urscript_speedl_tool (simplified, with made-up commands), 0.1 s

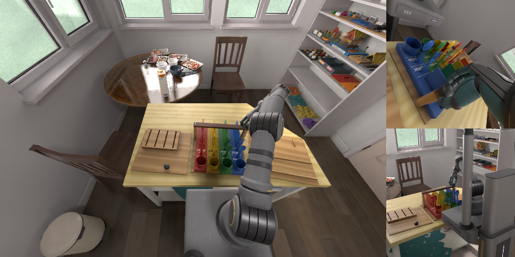R 302 579 482, 0 100 0, -96 0 -26, 35, tips 13 16 104, 18 63 105, 3 63 105. Base. Head 0 52. Camera 751, 0 78 62, 100 0 0

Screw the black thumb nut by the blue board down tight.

speedl(in_tool([0.000, 0.000, 0.000, -0.02, -0.01, -0.07]), a=5)
rq_move(146)
set_thumb([0.000, 0.000, 0.000])
set_index([0.000, 0.000, 0.000])
set_middle([0.000, 0.000, 0.000])
set_base([0.000, 0.000, 0.00])
set_head([0.00, 0.00])
